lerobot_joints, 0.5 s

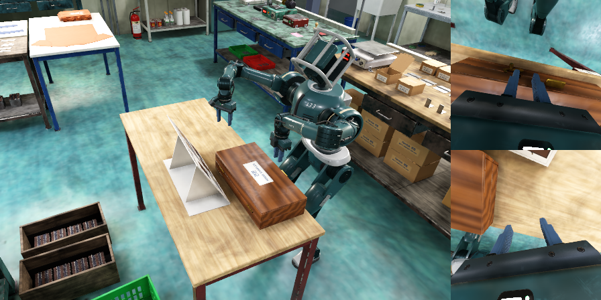R joints 104 46 -89 104 -78 98 28, 443 -195 181, 0 0 -100, 51 -86 0, 56. L joints 117 34 -109 134 103 -72 96, 290 97 109, 1 0 -100, -2 100 0, 27. Torso joints 333. Base. Camera 1060 1152 1066, -34 -74 -58, -91 41 2
{"right_j1.pos": 103.9, "right_j2.pos": 46.0, "right_j3.pos": -89.4, "right_j4.pos": 103.9, "right_j5.pos": -77.9, "right_j6.pos": 98.0, "right_j7.pos": 27.9, "right_grip.pos": 51, "left_j1.pos": 116.6, "left_j2.pos": 33.7, "left_j3.pos": -109.2, "left_j4.pos": 134.2, "left_j5.pos": 103.4, "left_j6.pos": -72.3, "left_j7.pos": 95.8, "left_grip.pos": 24, "t1.pos": 333.2, "forward.pos": 0.0, "left.pos": 0.0, "turn_left.pos": 0.0}

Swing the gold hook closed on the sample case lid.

{"right_j1.pos": 103.9, "right_j2.pos": 46.0, "right_j3.pos": -89.4, "right_j4.pos": 103.9, "right_j5.pos": -77.8, "right_j6.pos": 98.0, "right_j7.pos": 27.9, "right_grip.pos": 51, "left_j1.pos": 112.1, "left_j2.pos": 23.3, "left_j3.pos": -110.5, "left_j4.pos": 129.8, "left_j5.pos": 98.8, "left_j6.pos": -68.3, "left_j7.pos": 102.3, "left_grip.pos": 24, "t1.pos": 332.7, "forward.pos": 0.0, "left.pos": 0.0, "turn_left.pos": 0.0}
